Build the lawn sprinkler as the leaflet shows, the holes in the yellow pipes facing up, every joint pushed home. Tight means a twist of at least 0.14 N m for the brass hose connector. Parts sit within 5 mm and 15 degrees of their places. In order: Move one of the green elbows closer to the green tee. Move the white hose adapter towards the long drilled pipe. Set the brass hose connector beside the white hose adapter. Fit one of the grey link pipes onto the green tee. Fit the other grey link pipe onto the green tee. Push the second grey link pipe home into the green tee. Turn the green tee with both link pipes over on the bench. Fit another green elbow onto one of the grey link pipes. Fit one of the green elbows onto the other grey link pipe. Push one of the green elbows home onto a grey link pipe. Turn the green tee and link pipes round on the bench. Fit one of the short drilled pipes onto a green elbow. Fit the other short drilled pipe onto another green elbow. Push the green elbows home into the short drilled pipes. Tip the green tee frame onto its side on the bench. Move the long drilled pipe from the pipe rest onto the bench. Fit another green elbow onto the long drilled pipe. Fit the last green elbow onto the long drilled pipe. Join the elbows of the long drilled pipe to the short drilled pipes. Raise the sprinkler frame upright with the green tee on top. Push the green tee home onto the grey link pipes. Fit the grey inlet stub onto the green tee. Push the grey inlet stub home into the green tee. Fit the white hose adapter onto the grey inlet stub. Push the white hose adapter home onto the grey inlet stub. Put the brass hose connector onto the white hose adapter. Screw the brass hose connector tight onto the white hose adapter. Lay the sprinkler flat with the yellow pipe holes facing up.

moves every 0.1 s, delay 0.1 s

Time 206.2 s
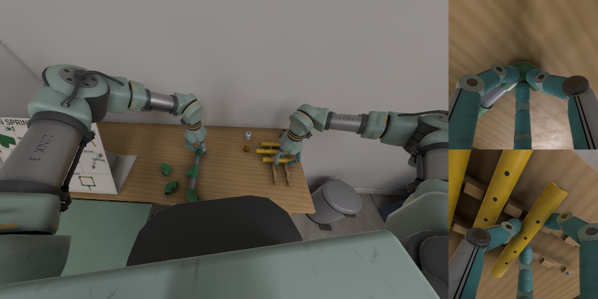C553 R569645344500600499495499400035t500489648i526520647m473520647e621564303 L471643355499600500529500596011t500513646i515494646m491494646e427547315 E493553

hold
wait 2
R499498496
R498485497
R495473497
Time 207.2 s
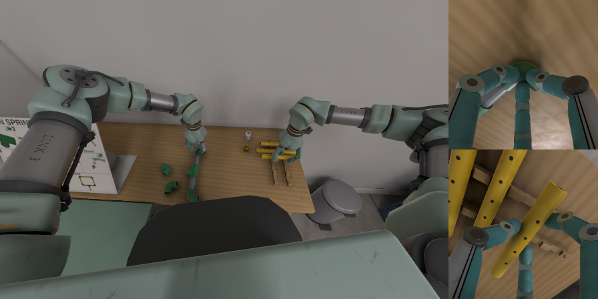C553 R564638344500600499495499400037t500488648i527519647m473519647e619561306 L471643356499600501529499596011t500513646i515494646m491494646e427547315 E493553

R428503515t500528485i496478496m504478496
R427507515t500531482i494478494m505477495
R426507515
R426507515501499501500
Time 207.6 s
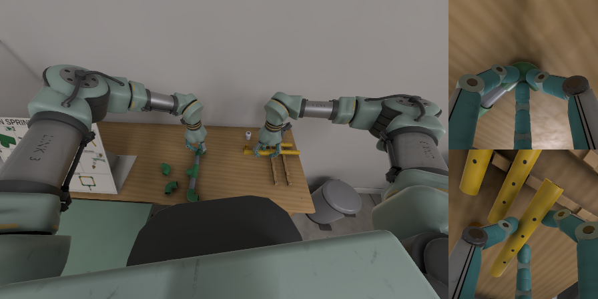C553 R543638348500600498495498400036t500485649i527516648m473516648e604563318 L472643355500600501529500596011t500513646i515494646m491494646e427547315 E493553

R427507515
R430507515
R440507512
R451508509
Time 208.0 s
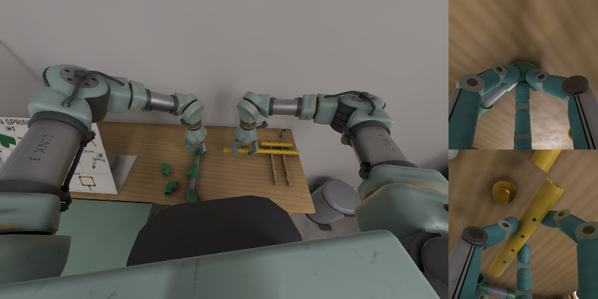C553 R521640353500600499496499400036t500485649i527515648m473516648e584567327 L472643355500600501529500596011t500513646i515494646m491494646e427547315 E493553

R465510506
R475512504
R482514502
R486515501
